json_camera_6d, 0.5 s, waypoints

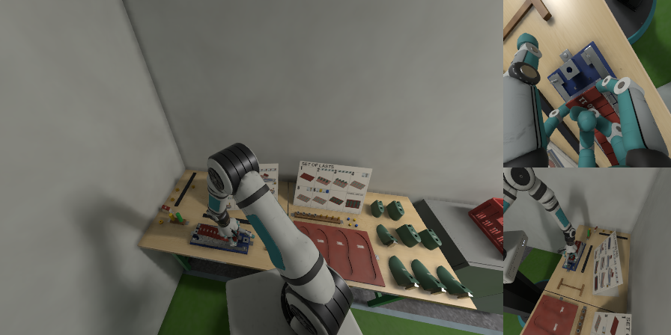R -94 370 905, 24 72 66, -96 6 28, 81, tips 0 -108 138, 33 -10 147, -9 -13 117, 13 -18 90, -33 -10 148. Base. Camera 1754, 0 -72 -69
{"arm": {"position": [-0.094, 0.370, 0.905], "rotation": [-0.159, 0.696, -0.700, -0.958, 0.063, 0.281], "gripper": 0.081, "thumb": [0.000, -0.108, 0.138], "index": [0.033, -0.010, 0.147], "middle": [-0.009, -0.013, 0.117], "ring": [0.013, -0.018, 0.090], "little": [-0.033, -0.010, 0.148]}, "base": [0.000, 0.000, 0.000]}

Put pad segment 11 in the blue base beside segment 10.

{"arm": {"position": [-0.095, 0.377, 0.911], "rotation": [-0.159, 0.696, -0.700, -0.958, 0.063, 0.281], "gripper": 0.081, "thumb": [0.000, -0.107, 0.137], "index": [0.018, -0.009, 0.142], "middle": [-0.010, -0.014, 0.113], "ring": [0.012, -0.017, 0.093], "little": [-0.018, -0.009, 0.143]}, "base": [0.000, 0.000, 0.000]}
